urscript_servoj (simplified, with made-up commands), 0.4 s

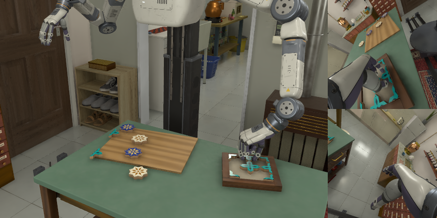R joints -33 37 46 144 56 -86 9, 318 -396 329, 0 0 -100, 100 0 0, 96, tips 15 -12 123, 21 106 124, 4 106 125, -13 107 122, -28 104 102. L joints 57 72 -126 65 2 45 41, 325 515 34, -1 -1 -100, -41 91 -1, 14, tips 15 -26 124, 15 -67 126, 7 -43 73, -10 -40 63, -21 -39 59. Torso joints 770. Base. Camera 1331 804 631, -78 -49 -39, -54 84 1
right: servoj([-0.5676, 0.6503, 0.8099, 2.5103, 0.9745, -1.5055, 0.1495])
right: rq_move(0)
right: set_thumb([0.015, -0.012, 0.123])
right: set_index([0.021, 0.106, 0.124])
right: set_middle([0.004, 0.106, 0.125])
right: set_ring([-0.013, 0.107, 0.122])
right: set_little([-0.028, 0.104, 0.102])
left: servoj([0.9971, 1.2509, -2.2005, 1.1272, 0.0300, 0.7818, 0.7125])
left: rq_move(219)
left: set_thumb([0.015, -0.026, 0.124])
left: set_index([0.015, -0.067, 0.126])
left: set_middle([0.007, -0.043, 0.073])
left: set_ring([-0.010, -0.040, 0.063])
left: set_little([-0.021, -0.039, 0.059])
set_torso([0.770])
set_base([0.000, 0.000, 0.0000])

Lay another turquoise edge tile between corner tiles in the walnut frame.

right: servoj([-0.5695, 0.6472, 0.8075, 2.5081, 0.9717, -1.5013, 0.1458])
left: servoj([1.0216, 1.3497, -2.1107, 1.2785, -0.1330, 0.7069, 0.8580])
left: rq_move(214)
left: set_thumb([0.015, -0.025, 0.124])
left: set_index([0.015, -0.069, 0.126])
left: set_ring([-0.010, -0.040, 0.066])
left: set_little([-0.021, -0.039, 0.060])
set_torso([0.771])
